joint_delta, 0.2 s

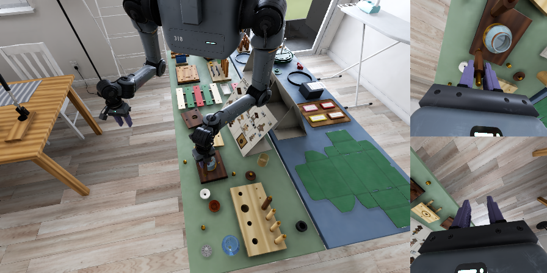R joints -20 11 2 128 33 -111 138, 299 -328 281, 0 0 -100, 21 -98 0, 38. L joints -9 7 -33 103 26 -92 54, 328 104 165, 0 0 -100, -72 70 0, 24. Torso joints 786. Base. Camera 767 295 974, -58 -24 -78, -34 94 -3

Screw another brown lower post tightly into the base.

L498497502494499507498476 B500500500
